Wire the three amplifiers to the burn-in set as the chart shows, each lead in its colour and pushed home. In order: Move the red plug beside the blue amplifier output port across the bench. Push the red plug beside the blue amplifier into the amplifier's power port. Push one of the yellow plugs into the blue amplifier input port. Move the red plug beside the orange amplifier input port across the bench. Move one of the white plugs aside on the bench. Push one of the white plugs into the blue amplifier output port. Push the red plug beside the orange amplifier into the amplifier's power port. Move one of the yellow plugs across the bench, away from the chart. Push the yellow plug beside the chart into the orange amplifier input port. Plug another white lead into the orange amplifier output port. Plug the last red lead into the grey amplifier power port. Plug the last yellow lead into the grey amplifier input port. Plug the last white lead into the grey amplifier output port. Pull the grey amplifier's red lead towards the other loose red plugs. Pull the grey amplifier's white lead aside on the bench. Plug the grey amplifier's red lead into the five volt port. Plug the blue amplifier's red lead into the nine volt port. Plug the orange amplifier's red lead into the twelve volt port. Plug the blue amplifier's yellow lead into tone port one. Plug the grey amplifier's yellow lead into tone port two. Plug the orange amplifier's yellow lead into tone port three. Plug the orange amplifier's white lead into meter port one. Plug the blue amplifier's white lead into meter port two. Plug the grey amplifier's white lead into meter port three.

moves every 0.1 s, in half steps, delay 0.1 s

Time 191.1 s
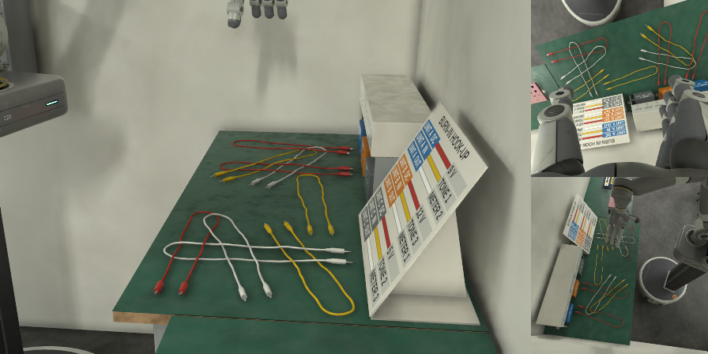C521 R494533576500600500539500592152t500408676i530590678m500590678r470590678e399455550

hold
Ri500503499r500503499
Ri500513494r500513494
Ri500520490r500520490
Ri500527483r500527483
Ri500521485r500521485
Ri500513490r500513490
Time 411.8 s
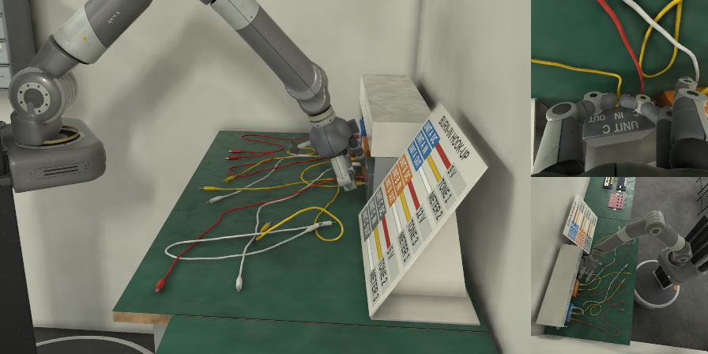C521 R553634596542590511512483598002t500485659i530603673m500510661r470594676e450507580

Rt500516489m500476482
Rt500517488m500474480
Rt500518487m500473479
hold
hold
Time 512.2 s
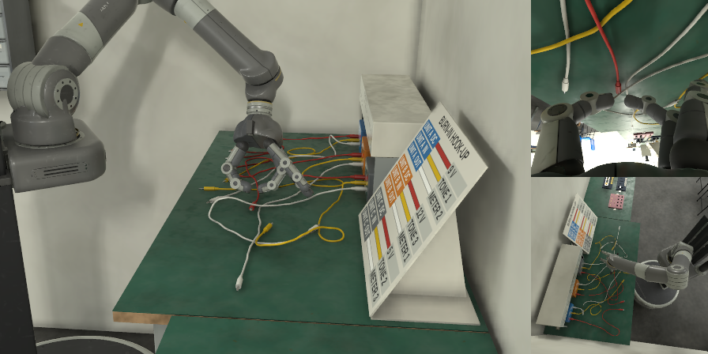C521 R495632576495589454596491472015t500480658i530618663m500518660r470625657e424520647

R500500500500492500500
R500500500
hold
hold
hold
hold
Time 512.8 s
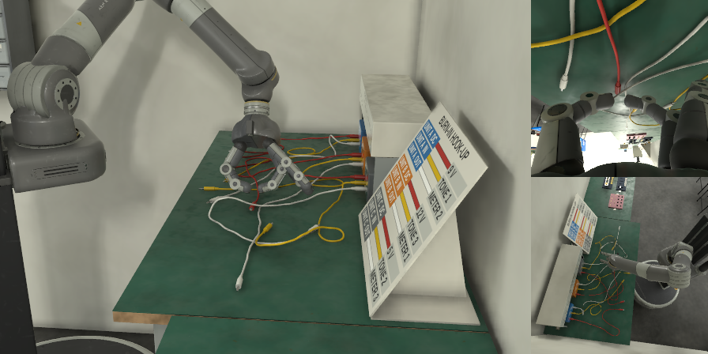C521 R495632576497589454597491478015t500480658i530619662m500518660r470625657e423518646

R500506500
R498514499
R500522497
R500526497500502500500e510522510
R501524498e510520510
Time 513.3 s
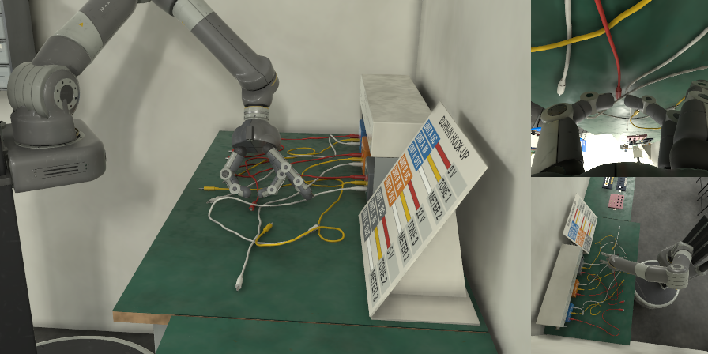C521 R494636576497589454597492477015t500480658i530619662m500518660r470625657e424519647

R500518500
R500512500
R500508500
Ri500506494
Ri500507494
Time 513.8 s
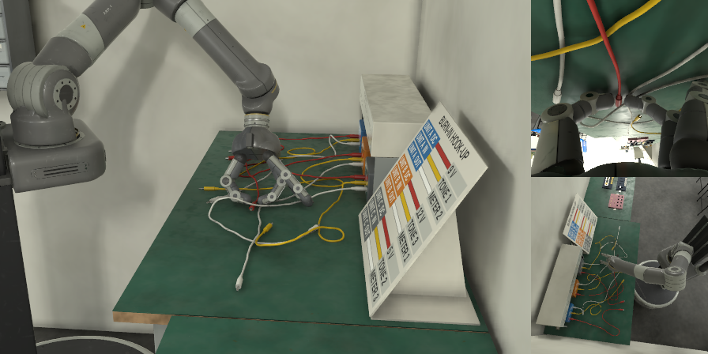C521 R495639576497589454597491477015t500480658i530619662m500518660r470625657e426522648

Ri500507493
hold
Ri500503497
Ri500504496
Rt500504501i500503498m500496500
Rm500495500
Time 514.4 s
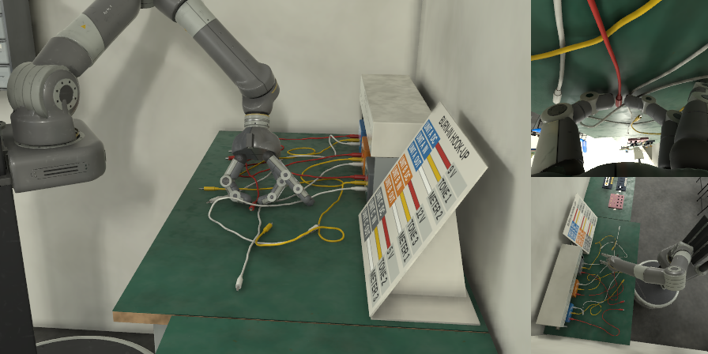C521 R495640576497589454597492477014t500480657i530622659m500518660r470625657e426522648

Rt500504500m500495500
Rt500504500m500495500
Rt500504500m500495500
Rm500495500
Rt500502498i500499501m500495497r500499501
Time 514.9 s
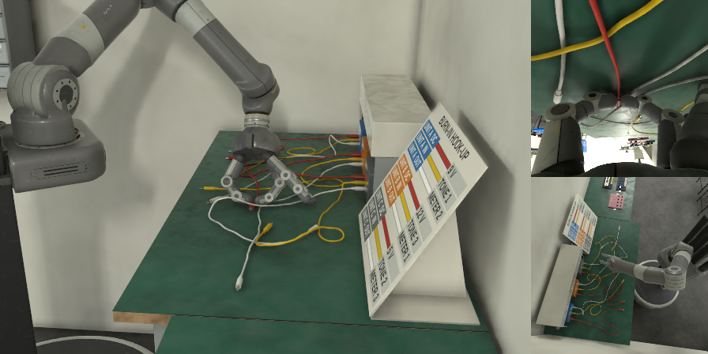C521 R494640576497589454597492477004t500484658i530624657m500511660r470625657e426522648

Rt500508495i500494505m500486491r500495504
Rt500514491i500493506m500477484r500493506
Rt500516490i500492506m500475482r500493506
Rt500517489i500492506m500474481r500492506
R500500503i500492506r500492506
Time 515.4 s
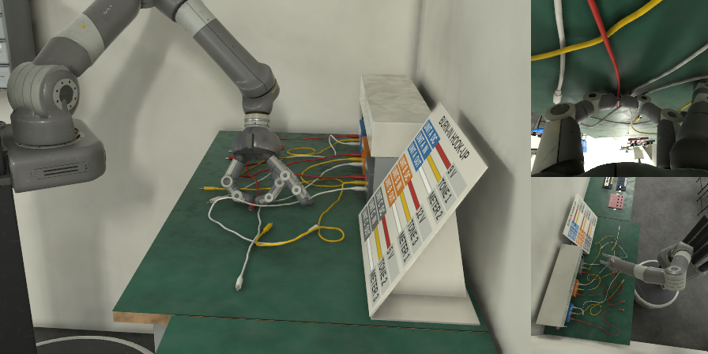C521 R495639576497589454597491477004t500484658i530620661m500511660r470619662e426522648

R500496503i500492506r500492506
R500490507i500492506r500492505
R500484513i500492505r500492505
R503480512i500492505m500474482
R504480511t500515491i500492505m500478486r500493504
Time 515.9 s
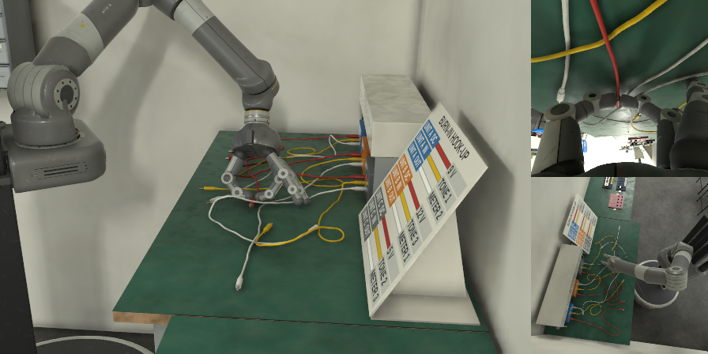C521 R495637578497589454597491477004t500484658i530611668m500510660r470606671e424521648

R502484507t500512493i500492505m500483490r500493504
R502488504t500510495i500492505m500486492
Ri500492504
R500498500
Rr500501499
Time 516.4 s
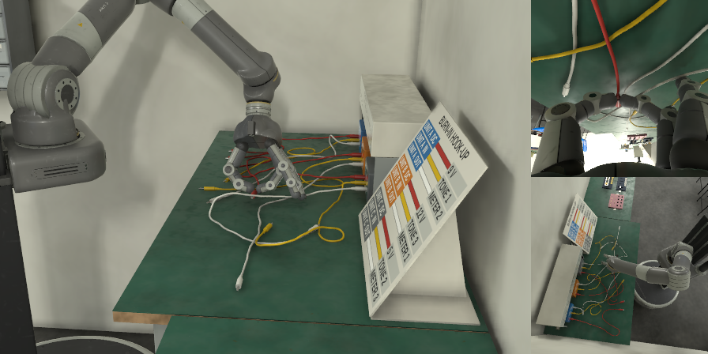C521 R495633579497589454597491477003t500484659i530599675m500510661r470598676e423520648

Ri500497501
hold
Ri500499500r500498500
R500500503
R502496514498498499500r500497501
R502494527498496499500
R502492544500494497500
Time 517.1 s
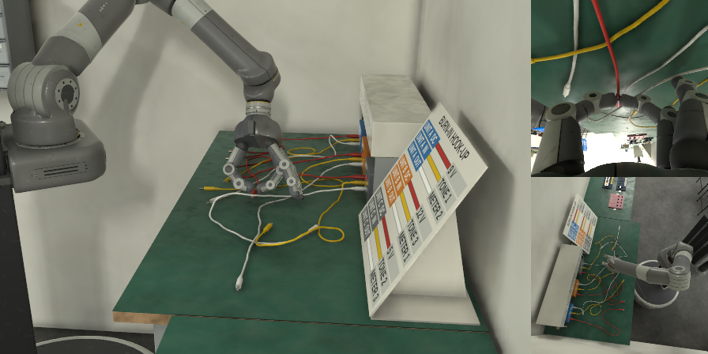C521 R496633581497589454597491477003t500484659i530594676m500510661r470596675e422520649

R505488556501490496500
R505478564500478493500
R503472562500464490500
R503466555500450487500
R508460549504440485500
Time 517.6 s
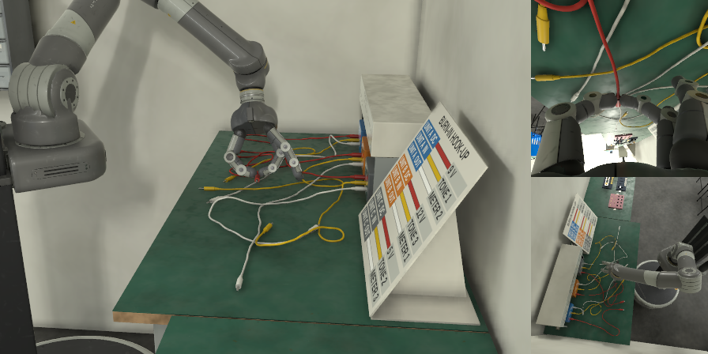C521 R497628596511588455599485495003t500484659i530594676m500510661r470595676e409515651

R518458549506438485500t500511493m500483490
R531458556506436485500t500513492m500480488
R541458568509438484500t500515491m500478486
R548456579511442486500t500516489m500476483
R553458582511448488500t500518488m500474481
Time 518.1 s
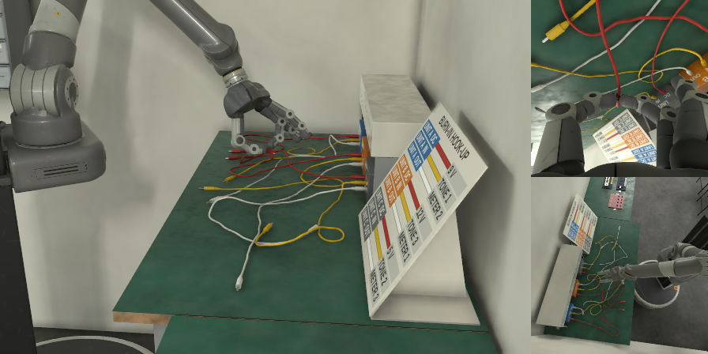C521 R504617613545586477581470550003t500484659i530594676m500510661r470595676e396496634

R553462590513454490500t500519487m500473480
R550464593513460492500
R547466590513466492500
R545468594512470494500e539496464
R541468598514472495500e539502474
